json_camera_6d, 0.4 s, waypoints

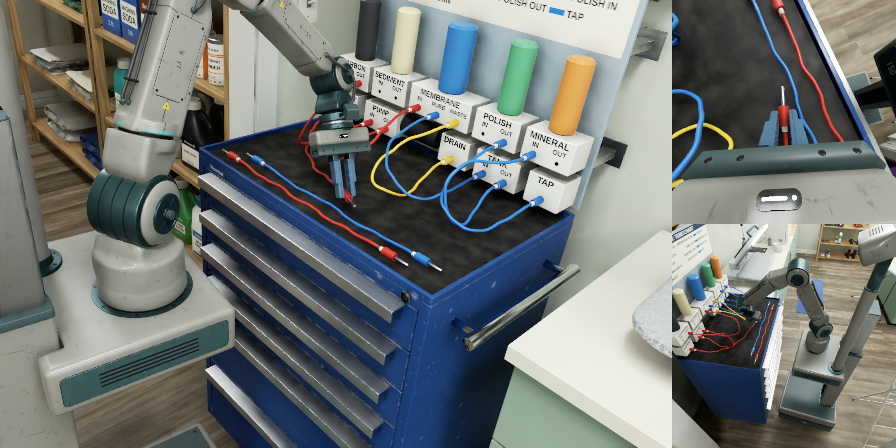R 19 -64 1199, 12 99 6, -91 14 -39, 14. Base. Camera 588, 8 -85 -51
{"arm": {"position": [0.019, -0.064, 1.199], "rotation": [0.395, 0.011, -0.919, -0.911, 0.138, -0.389], "gripper": 0.014}, "base": [0.000, 0.000, 0.000]}

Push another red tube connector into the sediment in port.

{"arm": {"position": [0.020, -0.161, 1.203], "rotation": [0.719, -0.094, -0.689, -0.623, 0.352, -0.698], "gripper": 0.000}, "base": [0.000, 0.000, 0.000]}
